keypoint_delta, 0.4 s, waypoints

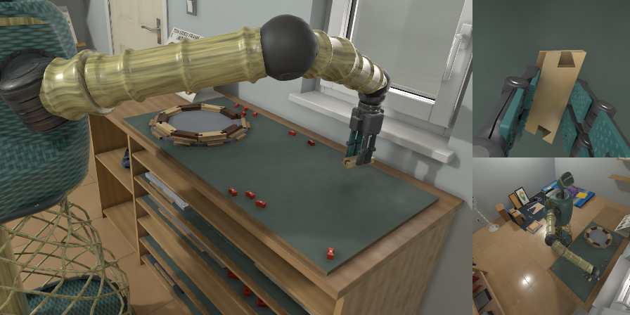R 405 532 1063, 0 100 0, 44 -1 -90, 33. Base. Camera 625, 2 46 89, 100 -5 0

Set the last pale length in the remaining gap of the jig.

R398500604508500468489501534 B500500500
